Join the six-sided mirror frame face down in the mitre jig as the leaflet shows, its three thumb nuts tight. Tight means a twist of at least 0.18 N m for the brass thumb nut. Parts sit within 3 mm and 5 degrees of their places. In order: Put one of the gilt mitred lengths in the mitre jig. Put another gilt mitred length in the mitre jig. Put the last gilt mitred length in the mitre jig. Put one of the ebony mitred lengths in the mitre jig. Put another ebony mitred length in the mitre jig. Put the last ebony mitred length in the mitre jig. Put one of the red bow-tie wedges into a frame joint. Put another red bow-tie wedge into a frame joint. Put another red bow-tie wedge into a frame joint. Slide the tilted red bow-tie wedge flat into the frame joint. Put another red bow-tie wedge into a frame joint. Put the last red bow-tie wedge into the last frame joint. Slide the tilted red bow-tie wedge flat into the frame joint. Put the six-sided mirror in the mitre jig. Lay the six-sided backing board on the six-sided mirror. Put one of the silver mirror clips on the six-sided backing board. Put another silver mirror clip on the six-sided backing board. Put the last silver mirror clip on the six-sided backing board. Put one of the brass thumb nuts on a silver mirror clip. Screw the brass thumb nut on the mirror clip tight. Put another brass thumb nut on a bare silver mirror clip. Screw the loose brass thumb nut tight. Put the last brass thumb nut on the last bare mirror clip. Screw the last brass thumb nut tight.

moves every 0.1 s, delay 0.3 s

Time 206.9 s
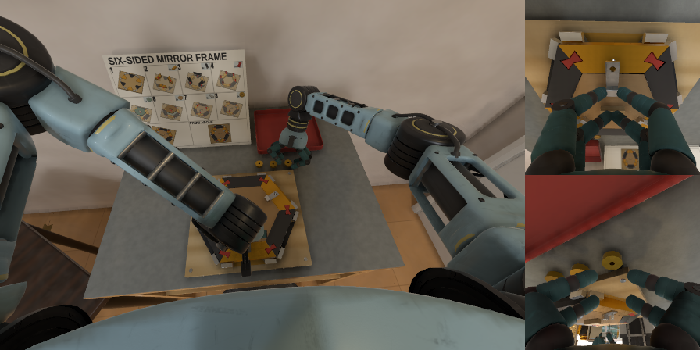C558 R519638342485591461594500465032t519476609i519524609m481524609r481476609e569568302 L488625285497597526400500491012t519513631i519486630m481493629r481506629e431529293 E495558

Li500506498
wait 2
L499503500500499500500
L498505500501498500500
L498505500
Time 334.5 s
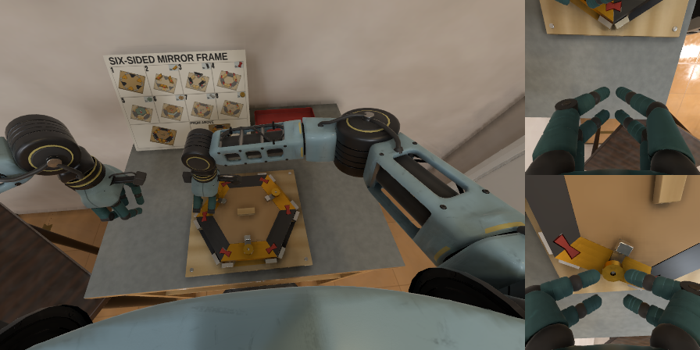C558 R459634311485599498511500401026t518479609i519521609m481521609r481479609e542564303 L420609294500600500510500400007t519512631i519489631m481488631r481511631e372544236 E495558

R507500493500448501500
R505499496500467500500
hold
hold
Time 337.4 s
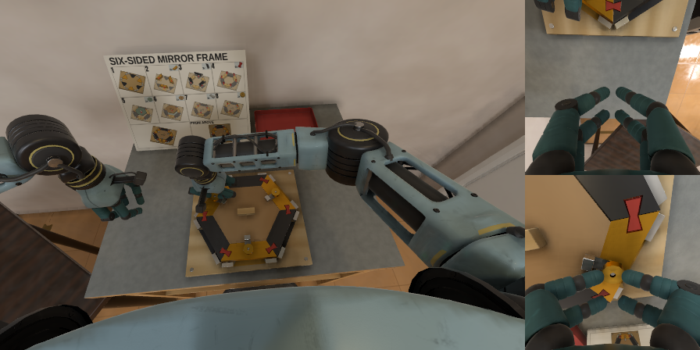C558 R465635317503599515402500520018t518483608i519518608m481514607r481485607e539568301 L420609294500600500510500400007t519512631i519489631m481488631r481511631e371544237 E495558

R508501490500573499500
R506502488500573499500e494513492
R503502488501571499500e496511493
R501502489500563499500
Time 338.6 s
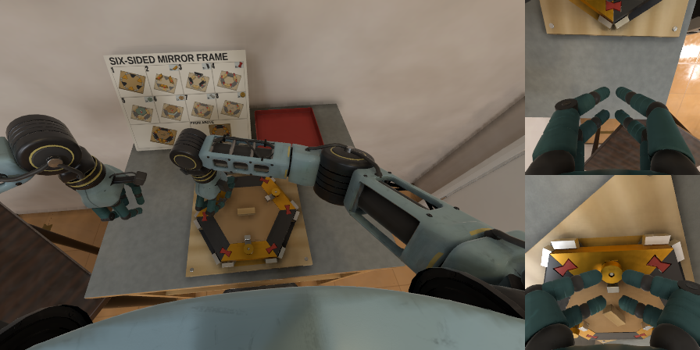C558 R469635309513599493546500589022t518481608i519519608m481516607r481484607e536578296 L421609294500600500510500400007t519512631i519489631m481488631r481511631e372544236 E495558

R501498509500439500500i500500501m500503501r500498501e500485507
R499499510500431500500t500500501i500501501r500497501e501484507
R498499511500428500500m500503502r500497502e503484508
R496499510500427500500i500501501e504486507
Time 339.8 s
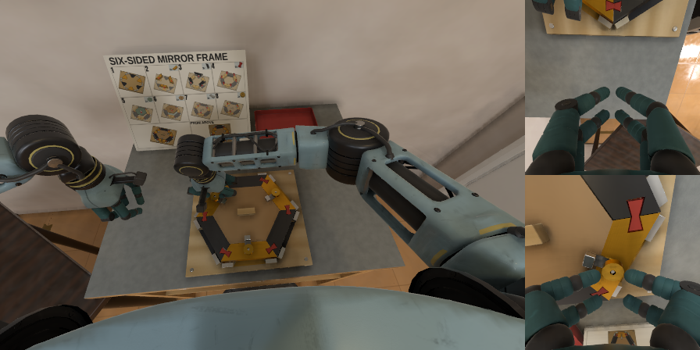C558 R464634317499599515400500494025t518479609i519521609m481521609r481479609e539567301 L421609294500600500510500400007t519512631i519489631m481488631r481511631e372544236 E495558

R494500490501427500500
R496499489500426500500
R498499488500428500500
R500499489500436501500
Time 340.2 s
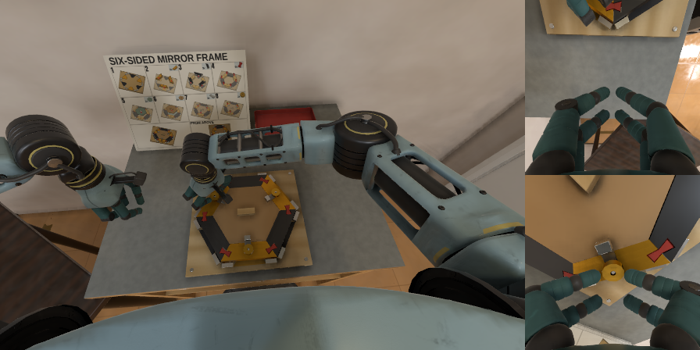C558 R460634315488599509440500420025t518479609i519521609m481521609r481479609e541565303 L420609294500600500510500400007t519512631i519489631m481488631r481511631e372544236 E495558

R501499490500448501500e498498500
R502499493500466501500
hold
hold
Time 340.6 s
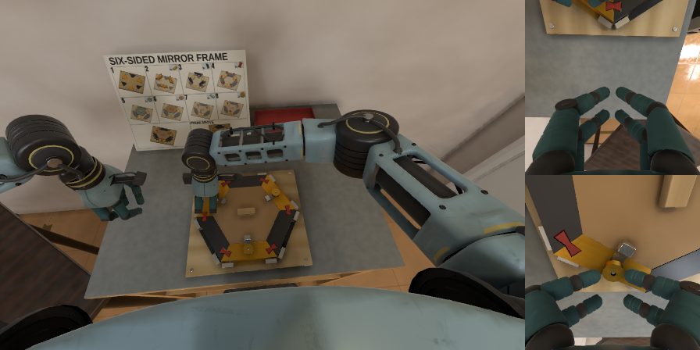C558 R459634311485599498516500401025t518479609i519521609m481521609r481479609e542565303 L420609294500600500510500400007t519512631i519489631m481488631r481511631e372544236 E495558

hold
hold
R501502499t500505500i500495500m500495500r500505500
R501504499
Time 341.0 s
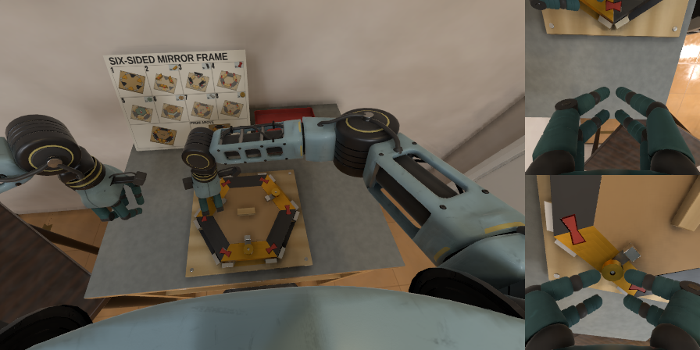C558 R459634310485599494537500407025t518479609i519521609m481521609r481479609e542564303 L420609294500600500510500400007t519512631i519489631m481488631r481511631e372544236 E495558

R501505499t500505500i500495500m500495500r500505500
R501503500500503500500t500501499i500498499m500498499r500502499
R501503501500514500500t500502499i500496498m500497498r500503498
R500503504500529500500m500498498
R501502507500547500500t500502499
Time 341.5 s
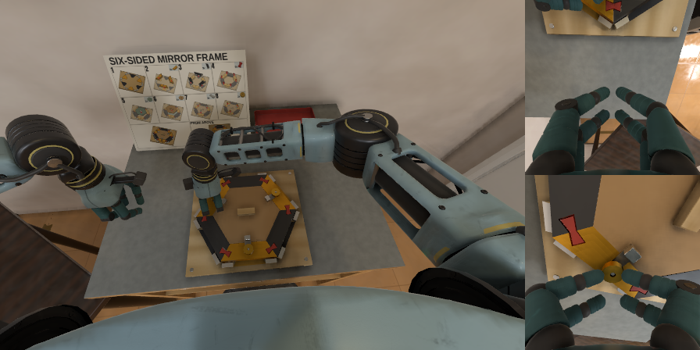C558 R459635310485599494537500407018t518483609i519518609m481517609r481484609e542564303 L420609294500600500510500400007t519512631i519489631m481488631r481511631e371544236 E495558

R502502510500560500500e499500500
R504502511500568500500
R506502511500571500500
R508502509500573501500
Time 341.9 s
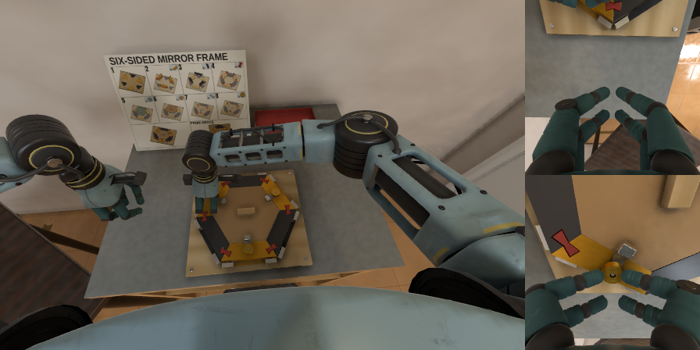C558 R459635312485599500501500400018t518483608i519517608m481515607r481486607e542565303 L420609294500600500510500400007t519512631i519489631m481488631r481511631e372544236 E495558

R510502508501573501500
R512502506501573500500e494506496
R513502504501572500500e492506496
R513502501500572500500e492507495
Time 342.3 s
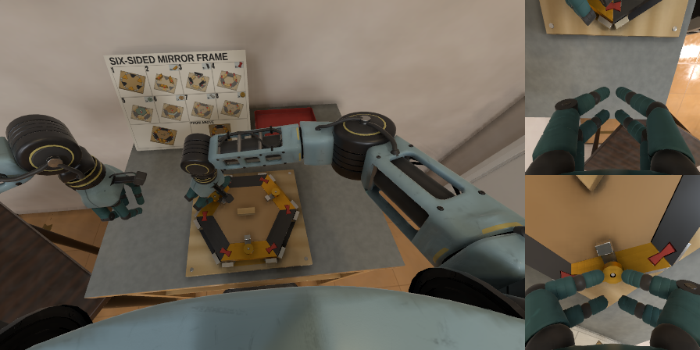C558 R460635316490599511427500432018t518483608i519518608m481515607r481486607e541565303 L421609294500600500510500400007t519512631i519489631m481488631r481511631e372544237 E495558

R513502499501572500500e492510494
R513502497501573500500e492510494
R512502494501573500500
R511502492500573500500
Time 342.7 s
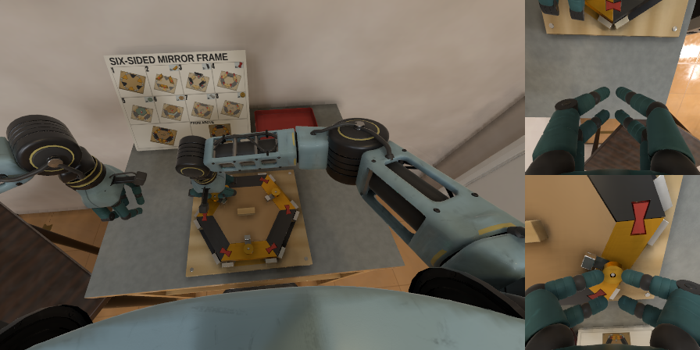C558 R464635317501599515400500509018t518483608i519518608m481515607r481486607e539568302 L421610294500600500510500400007t519512631i519489631m481488631r481511631e372544237 E495558

R509502490500573499500
R507502489500573499500
R505502488500572499500e495513492
R502502488500572499500e497512493
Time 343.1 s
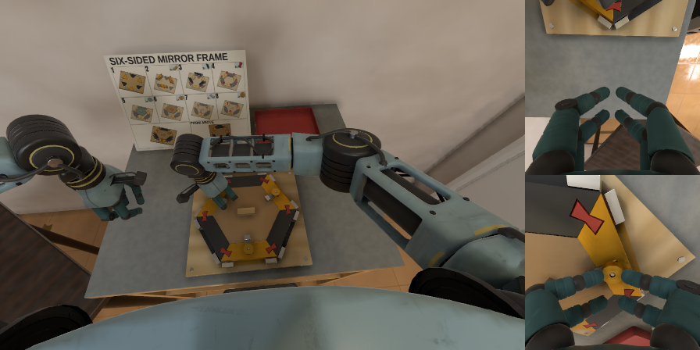C558 R468635315512599509442500581018t518483608i519517608m481515607r481486607e537571300 L420609294500600500510500400007t519512631i519489631m481488631r481511631e372544237 E495558

R500502488500572499500e498513493
R497502489500573499500e499515492
R495502490500571499500e500515491
R495502492500564499500e501514492
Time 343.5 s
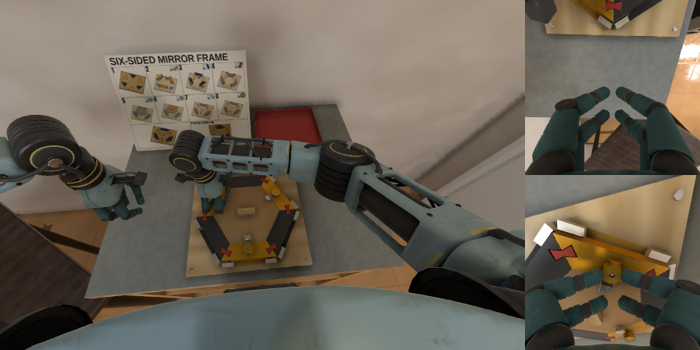C558 R469635311515599496522500598018t518483608i519517608m481515607r481486607e536576297 L421610294500600500510500400007t519512631i519489631m481488631r481511631e372544237 E495558

R495502494500552499500i500498500e501512493
R497502496500534500500t500501500i500499500e501508496
R500501498t500499500i500501500m500501500r500499500
R501500499t500496500i500503500m500503500r500497500
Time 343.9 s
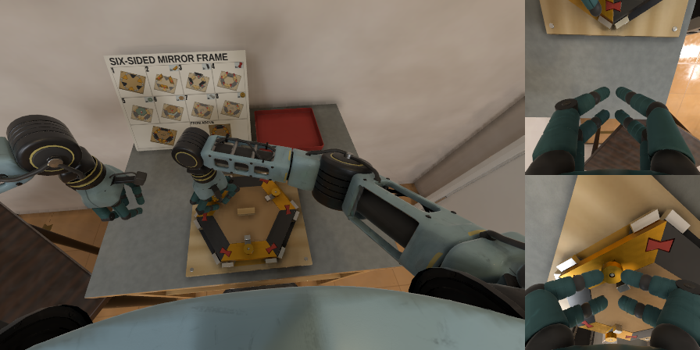C558 R467635307508599487585500553018t518483608i519517608m481515607r481486607e536581295 L421610294500600500510500400007t519512631i519489631m481488631r481511631e372544237 E495558

R502499499500500499500t500497500
R504497500500486499500m500503500r500497500
R506496501500471500500
R507496504500453500500
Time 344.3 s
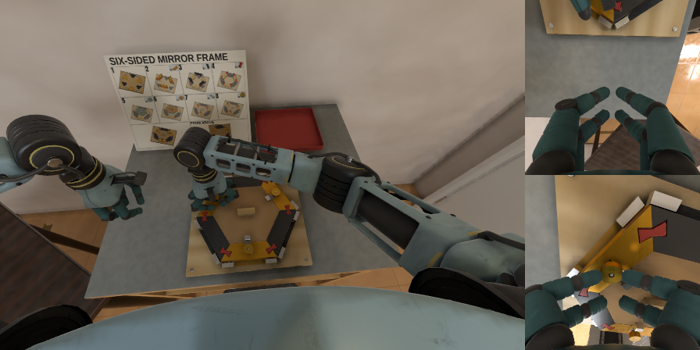C558 R466635307505599486594500534022t518480608i519519608m481516607r481485607e537582294 L421610294500600500510500400007t519512631i519489631m481488631r481511631e372544236 E495558

R508498506500440500500m500502500r500497500
R508499508500432500500m500502501r500497501
R507499510500429500500t500500501i500501501m500502502e498483509
R504499511500428500500e499482509
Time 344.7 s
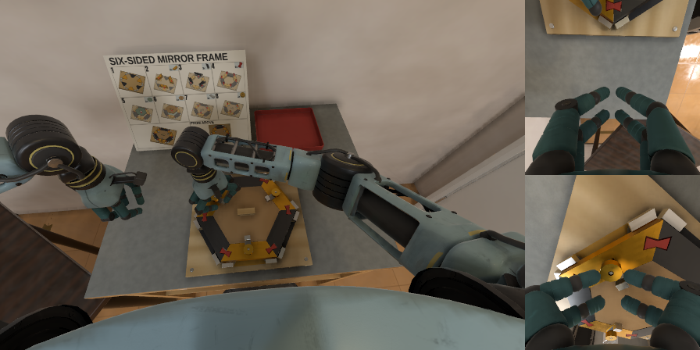C558 R467634308510599489575500566024t518479608i519520608m481518607r481483607e536581294 L421609294500600500510500400007t519512631i519489631m481488631r481511631e372544236 E495558

R502499511500428500500m500501501r500499501
R499499511500428500500r500499501
R497499510500428499500
R494500509500428499500
